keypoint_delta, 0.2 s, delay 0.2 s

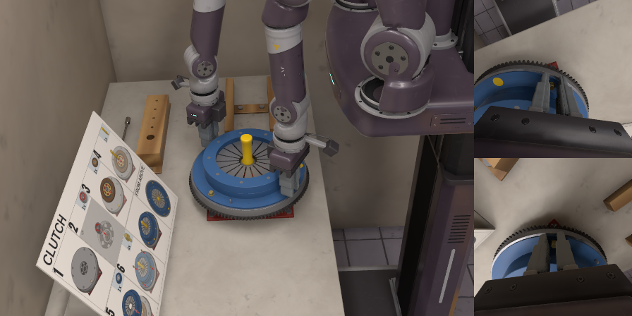R -119 935 1168, 0 100 0, 51 0 86, 16. L 63 935 991, 0 100 1, -50 0 -87, 16. Base. Camera 1023, -4 65 76, 100 6 0

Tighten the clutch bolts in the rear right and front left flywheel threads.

R499500498513500511488500488 L502500502512501512488501488 B500500500
